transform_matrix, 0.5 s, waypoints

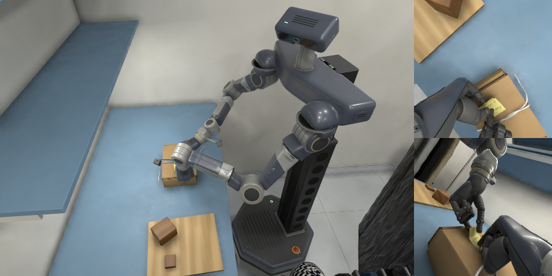R 524 -81 70, 52 26 -82, 73 36 58, 0, tips 21 44 80, 17 48 124, 6 44 75, -10 40 66, -23 38 60. L 532 -43 80, -6 -84 -55, -4 -54 84, 0, tips 15 -36 124, 16 -58 125, 7 -45 63, -10 -42 56, -22 -42 51. Base. Camera 576 809 1026, -15 -73 -67, -97 23 -3
right matrix: -0.445 0.730 0.518 0.524 0.896 0.362 0.259 -0.081 0.002 0.579 -0.815 0.070; gripper: 0.000; thumb: 0.021 0.044 0.080; index: 0.017 0.048 0.124; middle: 0.006 0.044 0.075; ring: -0.010 0.040 0.066; little: -0.023 0.038 0.060
left matrix: 0.998 -0.039 -0.058 0.532 -0.070 -0.544 -0.836 -0.043 0.001 0.838 -0.545 0.080; gripper: 0.000; thumb: 0.015 -0.036 0.124; index: 0.016 -0.058 0.125; middle: 0.007 -0.045 0.063; ring: -0.010 -0.042 0.056; little: -0.022 -0.042 0.051
base: 0.000 0.000 0.000

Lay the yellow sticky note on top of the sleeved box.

right matrix: -0.442 0.734 0.515 0.524 0.897 0.362 0.254 -0.083 0.000 0.575 -0.818 0.064; index: 0.017 0.049 0.124; middle: 0.006 0.044 0.074; ring: -0.010 0.040 0.067; little: -0.022 0.039 0.061
left matrix: 0.998 -0.039 -0.058 0.531 -0.070 -0.544 -0.836 -0.043 0.001 0.838 -0.546 0.080; gripper: 0.011; thumb: 0.015 -0.030 0.124; index: 0.015 -0.069 0.125; middle: 0.006 -0.043 0.073; ring: -0.010 -0.040 0.063; little: -0.022 -0.039 0.059
